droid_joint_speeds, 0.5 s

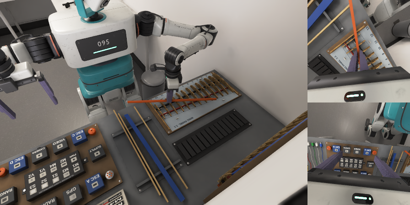R joints 116 79 -77 131 -59 114 -120, 270 -316 1052, 0 0 -100, 0 100 0, 128. L joints 73 60 -72 132 -95 97 -44, 337 224 874, 1 -1 -100, -91 42 -1, 8. Torso joints 314. Base. Camera 799 -117 1535, -56 30 -77, 47 88 1

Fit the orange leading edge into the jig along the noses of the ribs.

[0.00, 0.00, 0.00, 0.00, 0.00, 0.00, 0.00, 0.00, -0.20, 1.10, 0.09, 0.24, 0.11, -0.33, 0.11, 1.00, 0.000, 0.000, 0.000, 0.000]
